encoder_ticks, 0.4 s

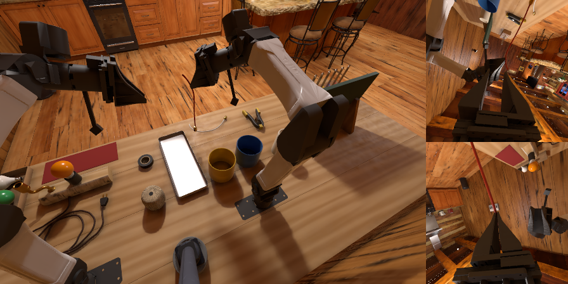R joints -1 -8 86 53 38 -29, 395 -183 323, 48 78 -40, -83 55 6, 3. L joints 29 11 63 51 33 -23, 359 -17 348, -2 -95 -32, 99 3 -14, 30. Camera -90 -32 641, 58 -27 -77, -41 -91 0
2041,1953,3024,2646,2483,1713,3,2375,2176,2770,2629,2422,1791,30

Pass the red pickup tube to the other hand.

2061,1873,3036,2721,2416,1600,0,2455,2221,2763,2481,2399,1839,30
